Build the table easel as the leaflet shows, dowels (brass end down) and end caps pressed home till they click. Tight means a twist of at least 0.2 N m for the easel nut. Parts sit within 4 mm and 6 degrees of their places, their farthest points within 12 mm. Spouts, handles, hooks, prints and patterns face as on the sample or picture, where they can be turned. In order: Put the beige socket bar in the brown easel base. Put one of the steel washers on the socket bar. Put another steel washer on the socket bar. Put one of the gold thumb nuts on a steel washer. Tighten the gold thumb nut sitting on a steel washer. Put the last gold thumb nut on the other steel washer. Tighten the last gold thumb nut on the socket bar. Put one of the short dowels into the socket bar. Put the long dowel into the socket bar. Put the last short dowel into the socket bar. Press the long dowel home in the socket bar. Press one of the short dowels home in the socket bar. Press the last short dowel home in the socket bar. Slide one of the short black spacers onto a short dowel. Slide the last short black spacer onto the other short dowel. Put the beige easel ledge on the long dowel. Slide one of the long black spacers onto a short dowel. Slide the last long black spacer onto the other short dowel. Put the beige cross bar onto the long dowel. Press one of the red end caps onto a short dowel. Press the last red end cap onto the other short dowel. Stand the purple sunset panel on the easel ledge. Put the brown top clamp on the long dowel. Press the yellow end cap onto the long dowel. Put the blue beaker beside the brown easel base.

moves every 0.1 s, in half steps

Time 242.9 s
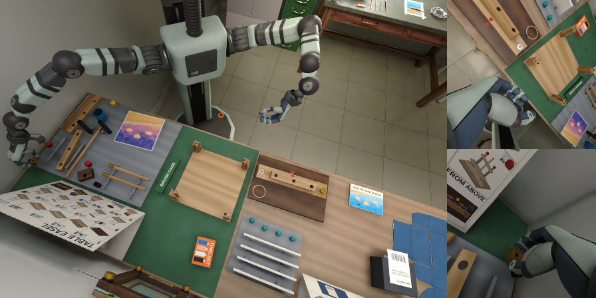C566 R311714332500600500443500418018t513522604i519554605m505553605r491536547e377640392 L548680367404529498472409531019t512477605i518445605m504445605r490444602e595640446

B511513499
B518524499
R508494500500500502500 B525534499
B531541499
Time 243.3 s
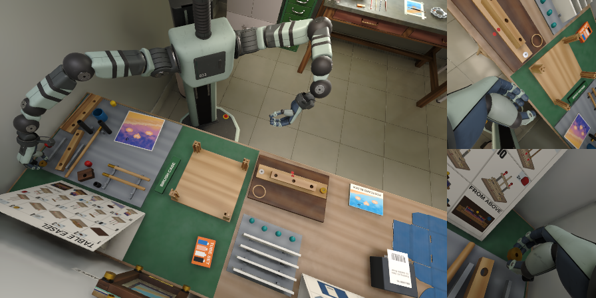C566 R324714328500600500442500418018t513522604i519554605m505553605r491536547e388639389 L561680363404529499472409531019t512477605i518445605m504445605r490444602e605640442

B536547498
Rt500517495 B539550498
B540552498
B540552498
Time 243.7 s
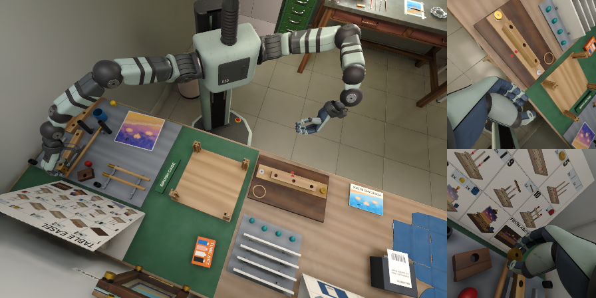C566 R349714321500600500442500419018t512522604i519554605m505553605r491536547e412640381 L586680354404529499472409531019t512477605i518445605m503445605r490444602e630640434

B538550498
B535546499
B530540499
B525533499
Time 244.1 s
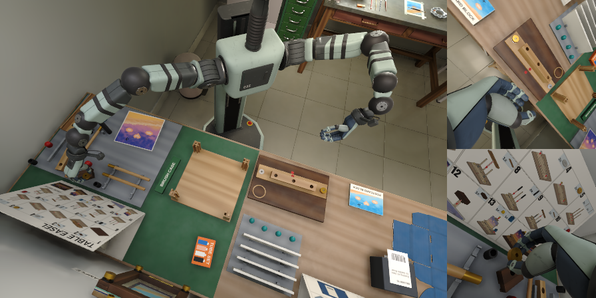C566 R369714315499600500442500419018t512522604i519554605m505553605r491536547e435640374 L607680347404529499473409532019t512477605i518445605m503445605r490444602e654640426

B518523499
B511514500
hold
hold
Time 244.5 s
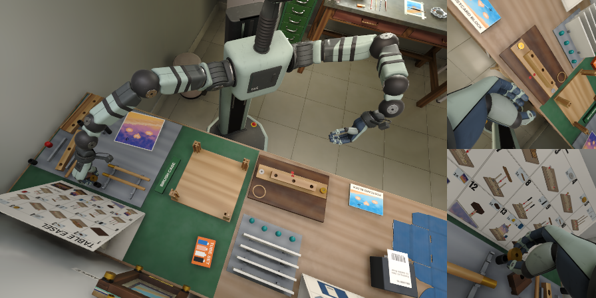C566 R378714313499600500442500419018t512522604i519554605m505553605r491536547e444640372 L615680345404529500473409532019t512477605i518445605m503445605r490444602e662640423

hold
hold
hold
hold
